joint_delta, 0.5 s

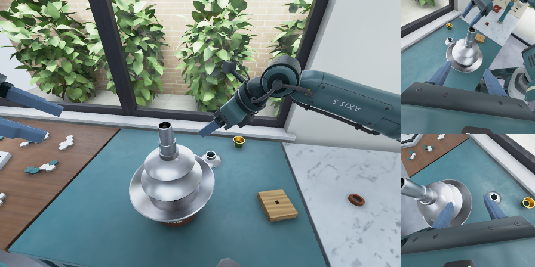R joints 92 29 -79 100 -91 60 6, 498 38 275, 27 61 -75, 91 -40 1, 70. L joints 19 65 36 121 -59 102 -16, 318 312 374, 36 -69 -63, -89 -46 0, 76. Torso joints 421. Base. Head 8 36. Camera 116 12 524, 80 12 -59, 14 -99 0

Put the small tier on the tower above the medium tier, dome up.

R432468453360432452481500 B500500500 E500500
